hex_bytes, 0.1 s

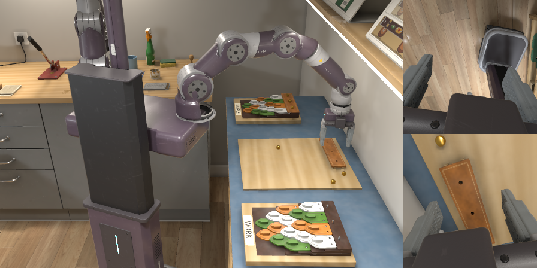R 463 752 1312, -1 100 0, -99 -1 14, 80. L -438 586 1735, 0 100 0, 92 0 -39, 94. Base. Camera 849, -1 47 88, 100 3 0

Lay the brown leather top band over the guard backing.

7027B482080080377426E800800800800800800000800800800
